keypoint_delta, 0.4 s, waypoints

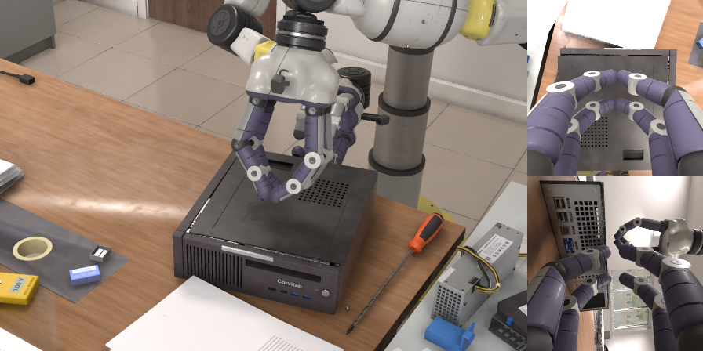R 119 822 1367, -32 -11 -94, 4 -99 11, 13, tips 29 -19 234, 29 20 234, -29 20 234, -29 -20 235. L 41 770 1136, -13 92 -38, -95 0 32, 0, tips 29 13 232, 29 -8 232, -29 -12 231, -29 10 231. Camera 930, 1 55 84, 100 -2 0

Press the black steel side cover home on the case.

R500500500500495501500504500t500500499i500500500m500501500r500499500 L548506459500499499500499499t500486494i500521489m500521490r500479490
